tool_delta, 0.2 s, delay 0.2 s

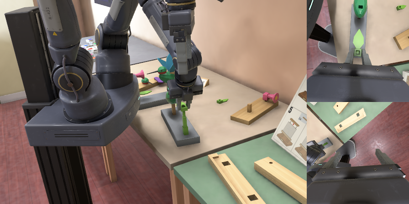R 51 233 782, 0 100 0, -17 0 -98, 110. L 55 491 1104, -7 88 46, 99 -1 17, 22. Base. Camera 633, -4 39 92, 99 10 0

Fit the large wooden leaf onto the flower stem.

R500500500 L490501519500500500478 B500500500
